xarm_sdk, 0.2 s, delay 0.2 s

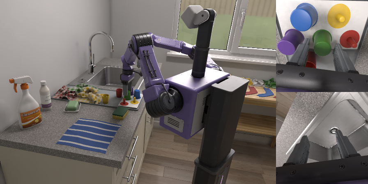R 628 -237 1073, 29 -5 -96, 16 99 0, 60. L 507 22 977, 0 0 -100, -39 92 0, 54. Base. Camera -428 911 1555, 63 -66 -41, -71 -70 4
right.set_servo_cartesian([628.0, -237.1, 1073.0, 180.0, 17.2, 171.0])
right.set_gripper_position(544)
left.set_servo_cartesian([507.2, 22.1, 977.0, -179.8, 0.0, -157.2])
left.set_gripper_position(491)
base.move(0.0, 0.0, 0.0)

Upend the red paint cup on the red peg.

right.set_servo_cartesian([627.8, -236.8, 1073.2, 180.0, 17.3, 171.0])
left.set_servo_cartesian([505.2, 25.0, 1031.5, -179.1, -0.1, -157.7])
